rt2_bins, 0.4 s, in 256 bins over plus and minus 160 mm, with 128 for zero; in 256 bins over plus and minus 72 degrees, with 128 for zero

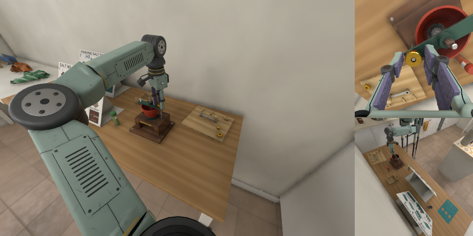R 770 87 180, 1 0 -100, 84 54 1, 36. Base. Camera 241 0 534, 76 1 -64, 1 -100 0

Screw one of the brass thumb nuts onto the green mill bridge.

0 128 128 128 128 128 128 254 128 128 128
